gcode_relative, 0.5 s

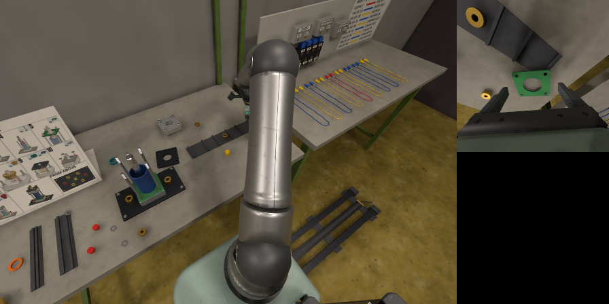R 497 -349 53, -19 -17 -97, 67 -74 0, 104. Base. Camera -3 110 679, 53 -33 -78, -53 -85 0

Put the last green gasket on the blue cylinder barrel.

G91 G1 X-1.4 Y2.0 Z-4.8 A0.0 B-1.8 C0.5 S103.6
